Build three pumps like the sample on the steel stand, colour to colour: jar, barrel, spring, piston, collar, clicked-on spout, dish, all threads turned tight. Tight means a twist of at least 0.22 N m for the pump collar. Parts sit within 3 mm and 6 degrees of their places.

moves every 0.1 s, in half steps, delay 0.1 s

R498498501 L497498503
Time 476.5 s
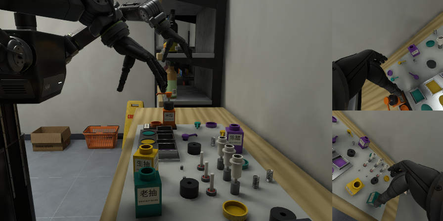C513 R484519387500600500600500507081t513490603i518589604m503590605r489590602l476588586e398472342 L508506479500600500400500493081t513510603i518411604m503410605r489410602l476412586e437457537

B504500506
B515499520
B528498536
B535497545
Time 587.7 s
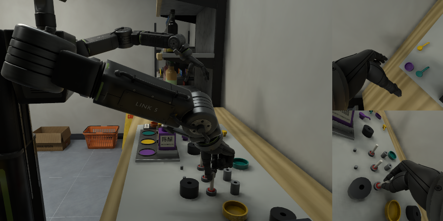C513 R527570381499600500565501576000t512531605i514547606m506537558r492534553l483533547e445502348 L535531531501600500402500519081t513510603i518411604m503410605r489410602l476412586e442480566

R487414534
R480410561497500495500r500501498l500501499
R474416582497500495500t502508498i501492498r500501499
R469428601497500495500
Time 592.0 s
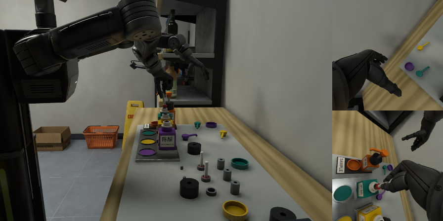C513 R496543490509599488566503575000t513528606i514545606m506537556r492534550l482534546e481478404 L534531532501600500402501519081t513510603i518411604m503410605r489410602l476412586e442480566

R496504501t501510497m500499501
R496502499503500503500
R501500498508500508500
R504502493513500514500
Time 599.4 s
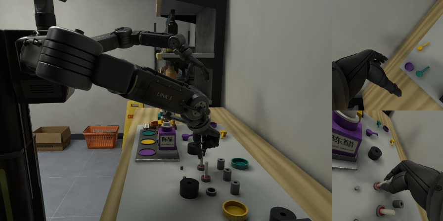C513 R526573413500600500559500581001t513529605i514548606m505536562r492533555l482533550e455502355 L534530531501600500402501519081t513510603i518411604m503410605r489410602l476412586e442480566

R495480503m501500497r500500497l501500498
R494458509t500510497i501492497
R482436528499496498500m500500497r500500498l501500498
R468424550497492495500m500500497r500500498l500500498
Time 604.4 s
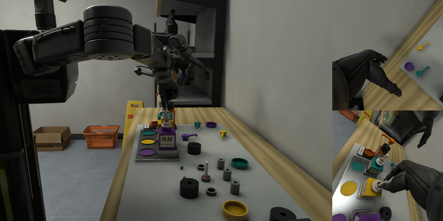C513 R498547463500600500536500593000t513530605i513548606m506538554r491535548l482535544e469491370 L534530532501600500402501519081t513510603i518411604m503410605r489410602l476412586e442480566

Rt500498500i500501499
Rt501498500i500502500
R496496499t501498500i500502500
R496480499t500495500i499505500m500500501r500500501l500500501
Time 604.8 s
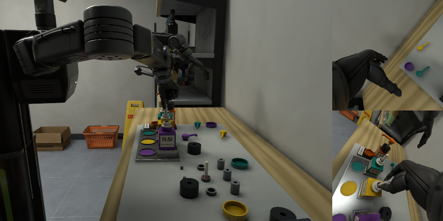C513 R498547463500600500536500593004t513527605i513549605m506538554r491535548l482535544e469491370 L534531532501600500402501519081t513510603i518411604m503410605r489410602l476412586e442480566

R499460498t499494500i499508500m500498503r500500503l500499503e495480497
R504442485m500500503e488478491
R511436466i500504500m500498504r500500503l501498504e478480480
R523456436m499500505r500500503
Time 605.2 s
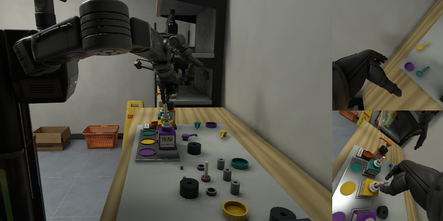C513 R499540461500600500536500593012t513522605i512557605m506537557r491535551l482534546e468488369 L534530532501600500402501519081t513510603i518411604m503410605r489410602l476412586e442480566

R534484412r500500502
R542514397m500501503r500500502l500500502
R543530393
R543540393m500500501
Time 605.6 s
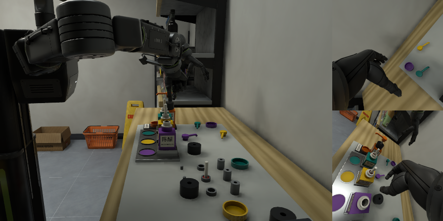C513 R506539444499600500535500593013t512521605i513557605m505536561r491535554l482533550e459492359 L534530531501600500402501519081t513510603i518411604m503410605r489410602l476412586e442480566

R540546397m500500501r500499501
R539550399
R539552399e474518481
R541552399
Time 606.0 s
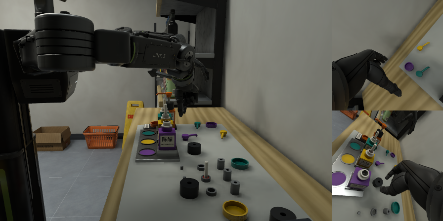C513 R513547426499600500535500594013t512521605i513557605m505536562r491534555l482533550e453497354 L534531532501600500402501519081t513510603i518411604m503410605r489410602l476412586e442480566

R541550399
R541550399
R538550403
R534546412
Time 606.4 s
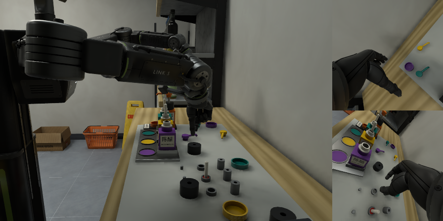C513 R521556409499600500535500594013t512521605i513557605m505536562r491534555l482533550e451500352 L534530531501600500402501519081t513510603i518411604m503410605r489410602l476412586e442480566

R531540423
R522530442
R515520460
R508510479
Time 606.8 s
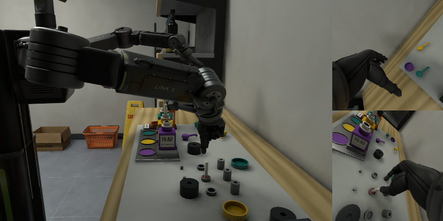C513 R526563397499600500535500594013t512521605i513557605m505536562r491534555l482533550e452502352 L535530531501600500402501519081t513510603i518411604m503410605r489410602l476412586e442480566

R502502492
hold
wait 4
R497498503
hold
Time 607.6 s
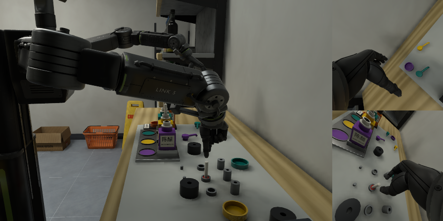C513 R527563396500600500536500593013t512521605i513557605m505536562r491534555l482533550e452503353 L534530531501600500402501519081t513510603i518411604m503410605r489410602l476412586e442480566

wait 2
R497512503501500498500
R495526503
R495544503
R495550503e514506508
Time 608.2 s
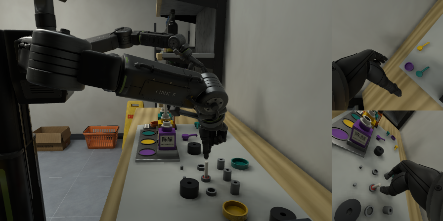C513 R526566397500600500535500593013t512521605i513557605m505536562r491534555l482533550e452504353 L534530531501600500402501519081t513510603i518411604m503410605r489410602l476412586e442480566

R497542503e512504509
R498526501
hold
hold
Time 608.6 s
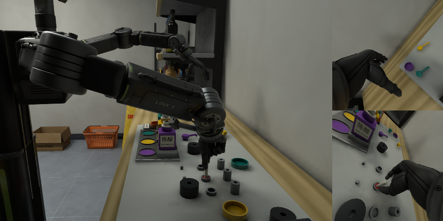C513 R526573397500600500536500593013t512521605i513557605m505536562r491534555l482533550e453504354 L535531531501600500402500519081t513510603i518411604m503410605r489410602l476412586e442481566

hold
hold
Rt500507500i500495500
hold
Rt500507499i500495500
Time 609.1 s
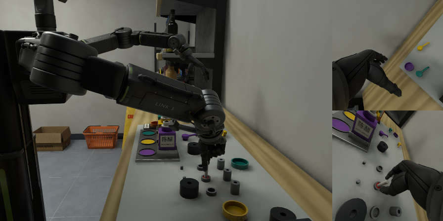C513 R526573397500600500536500593010t512524605i513555605m505536562r491534555l482533550e453504354 L534530531501600500402501519081t513510603i518411604m503410605r489410602l476412586e442481566

Rt500507499i500495500
Ri500495500
Rt500504500i500495500
Rt501500500i500498499
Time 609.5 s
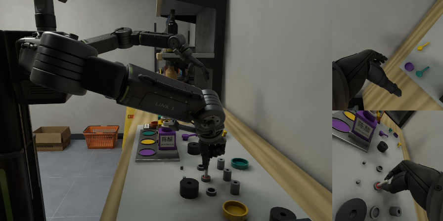C513 R526573397500600500536500593000t512531604i513550606m505536562r491534555l482533550e453504354 L534530531501600500402501519081t513510603i518411604m503410605r489410602l476412586e442481566

Rt501505498i501494498m500500499r500500499l501500499
Rt501507497i501493497m500500497r500500497l501500498
R498496501t500508497i501493498
R497480503i501493498m500500497l501500498
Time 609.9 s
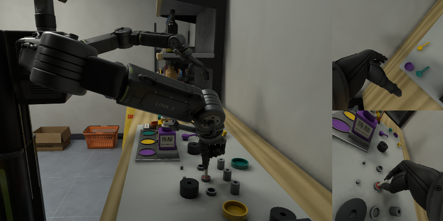C513 R526573397500600500536500593000t513531604i513549605m506537561r491534553l482533549e453504354 L534530531501600500402501519081t513510603i518411604m503410605r489410602l476412586e442481566

R494460507m500500497r500500498l500500498
R484438523499500498500t501507498r500500498
R469426539499498496500m500500497r500500498l500500498
R458418557498496493500
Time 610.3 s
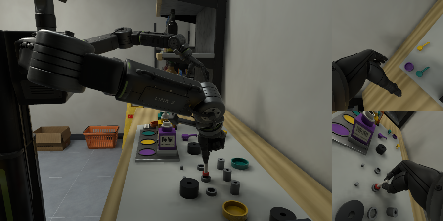C513 R525566399501600500536500593000t512531604i513549605m506537557r492534551l482533547e451502352 L535531531501600500402500519081t513510603i518411604m503410605r489410602l476412586e442481566

R451416568496496491500m500500498r500501498l501501498
R447414575497496489500
R444416578497496489500
R442420580496494491500
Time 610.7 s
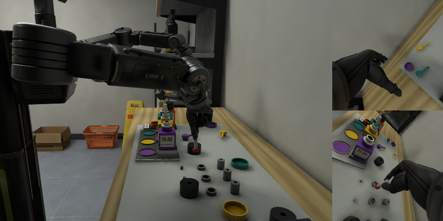C513 R517552410507600498533500594000t512531604i513549605m506537555r492535549l483534545e446500349 L534530531501600500402500519081t513510603i518411604m503410605r489410602l476412586e442481566

R439426581496494491500m500501499r500501499l499501499
R438434587498494491500
R435444588498494491500e516478510
R440460585498494491500e523478514
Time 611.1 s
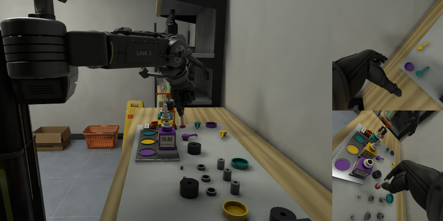C513 R507540424513599496530500595000t512531604i513549605m506538554r492536548l481535544e446497349 L534530531501600500402500519081t513510603i518411604m503410605r489410602l476412586e442481566

R445478576498496491500e523480514
R456494559498496491500
R468500541498496493500
R481502524
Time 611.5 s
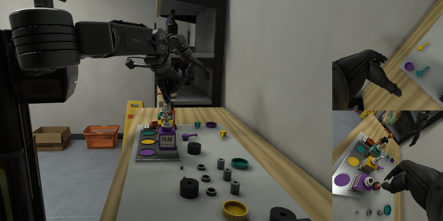C513 R499536436519598494528500596000t512531604i513549605m506538554r492536548l481535544e449494351 L534531532501600500402500519081t513510603i518411604m503410605r489410602l476412586e443480566

R491500512501498498500
hold
hold
hold
